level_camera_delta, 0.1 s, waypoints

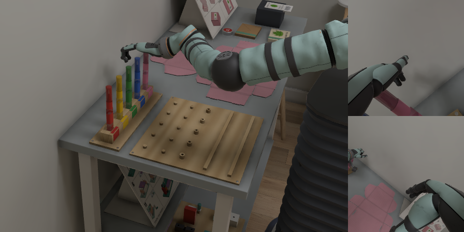R 306 341 1406, 0 100 0, -87 0 50, 81, tips 13 -10 103, 18 89 104, 3 90 105. L -88 665 1258, -44 90 9, 87 45 -19, 0, tips 54 -80 67, 19 -68 88, 4 -71 93. Base. Camera 765, 3 56 83, 100 -5 0

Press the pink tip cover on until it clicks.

R496501502500500500500 L489466484501501503500i500500500m500499501 B500500500
